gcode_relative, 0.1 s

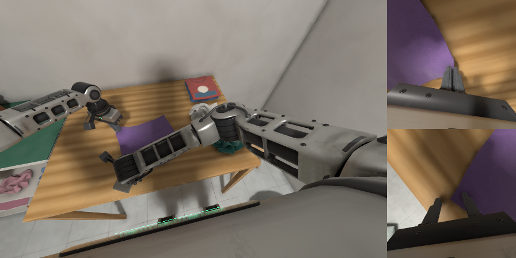R 299 199 19, 22 34 -91, 90 -44 5, 50. L 523 261 50, 0 0 -100, 46 89 0, 3. Base. Head -12 55. Camera 111 -15 542, 56 -12 -82, -21 -98 0

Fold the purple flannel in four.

T1 G91 G1 X0.2 Y0.0 Z-0.6
T2 G91 G1 X0.0 Y0.0 Z0.0 A0.0 B0.0 C0.0 S5.2
